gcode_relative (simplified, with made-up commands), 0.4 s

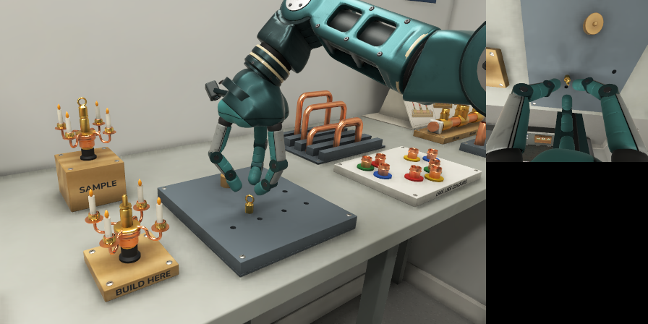R 479 -34 62, 0 0 -100, -59 -81 0, 23, tips 0 -21 152, 17 10 152, -17 10 152. Camera 164 362 286, 60 -72 -36, -76 -65 4

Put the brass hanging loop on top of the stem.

G91 G1 X0.1 Y-0.2 Z-11.4 A0.0 B0.0 C0.0 S25.2
